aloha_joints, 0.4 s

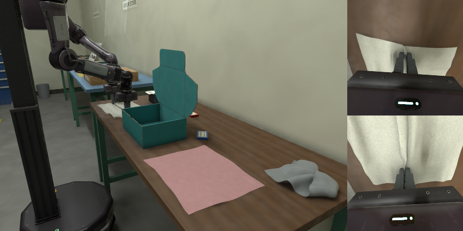R joints -2 0 -25 76 2 -73 111, 388 -74 14, 0 0 -100, 100 4 0, 2. L joints 36 35 -79 77 -53 -35 28, 379 175 14, 0 0 -100, 100 4 0, 6. Torso joints 945. Base. Camera -9 -1341 446, 46 83 -33, 87 -49 0
[0.620, 0.615, -1.386, 1.340, -0.919, -0.608, 0.480, 0.06, -0.038, 0.006, -0.439, 1.321, 0.033, -1.275, 1.941, 0.02, 0.945, 0.000, 0.000, 0.000]

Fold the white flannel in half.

[0.638, 0.674, -1.348, 1.473, -1.024, -0.635, 0.555, 0.01, -0.094, 0.033, -0.452, 1.481, 0.058, -1.375, 1.943, 0.00, 0.945, 0.000, 0.000, 0.000]
